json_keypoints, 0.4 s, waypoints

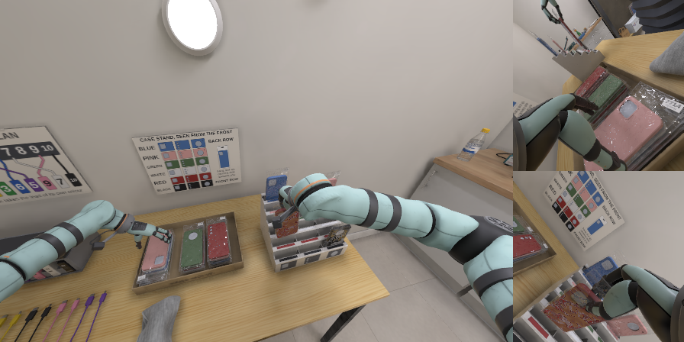R 470 -39 290, 18 -8 -98, 92 36 14, 6, tips 13 28 105, 20 47 105, 6 47 105. L 434 431 91, 0 -2 -100, -35 94 -2, 81, tips 12 11 103, 18 -89 104, 3 -90 105. Base. Head 6 32. Camera 108 12 675, 82 9 -57, 11 -99 0
{"right": {"points": [448.6, -29.7, 407.4, 457.5, -43.6, 287.8, 481.9, -34.1, 291.5], "thumb": [12.6, 28.4, 104.9], "index": [19.9, 47.3, 105.5], "middle": [6.0, 47.5, 105.4]}, "left": {"points": [433.5, 433.8, 211.1, 416.3, 478.0, 90.0, 451.6, 383.8, 92.4], "thumb": [12.4, 10.8, 102.8], "index": [17.9, -89.4, 104.0], "middle": [3.0, -89.8, 105.0]}, "base": [0.0, 0.0, 0.000], "head": [0.106, 0.557]}

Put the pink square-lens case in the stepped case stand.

{"right": {"points": [455.4, -26.7, 369.2, 465.0, -40.2, 250.0, 483.7, -33.5, 252.4], "thumb": [14.4, 43.2, 99.9], "index": [18.3, 40.4, 103.1], "middle": [5.2, 41.3, 102.7]}, "left": {"points": [432.9, 434.1, 199.5, 415.7, 478.7, 78.5, 451.0, 384.5, 80.6], "thumb": [12.4, 12.8, 101.8], "index": [17.9, -91.3, 103.0], "middle": [3.0, -91.8, 104.0]}, "head": [0.106, 0.559]}
